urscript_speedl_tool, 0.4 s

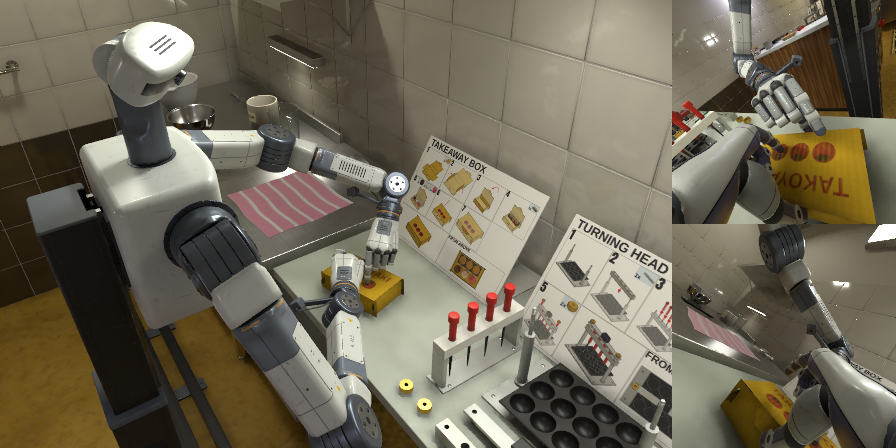R -35 880 1101, 5 70 72, 5 -72 69, 55, tips 14 -1 124, 15 95 125, 7 44 74, -10 41 66, -21 39 59. L 34 896 1122, -20 97 -15, 17 18 97, 53, tips 14 1 125, 15 -91 126, 6 -43 68, -10 -40 61, -21 -40 55. Base. Camera 953, -3 55 83, 100 6 0

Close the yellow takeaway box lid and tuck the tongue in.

speedl(in_tool([-0.011, 0.010, 0.009, 0.00, 0.00, 0.00]), a=5) # right
rq_move(144) # right
set_thumb([0.000, 0.000, 0.000]) # right
set_index([0.000, 0.000, 0.000]) # right
set_middle([0.000, 0.000, 0.000]) # right
set_ring([0.000, 0.000, 0.000]) # right
set_little([0.000, 0.000, 0.000]) # right
speedl(in_tool([0.000, 0.000, 0.000, 0.00, 0.00, 0.00]), a=5) # left
rq_move(150) # left
set_thumb([0.000, 0.017, -0.002]) # left
set_index([0.000, -0.016, -0.002]) # left
set_middle([0.000, -0.003, -0.004]) # left
set_ring([0.000, -0.005, -0.004]) # left
set_little([-0.001, -0.002, -0.003]) # left
set_base([0.000, 0.000, 0.000])
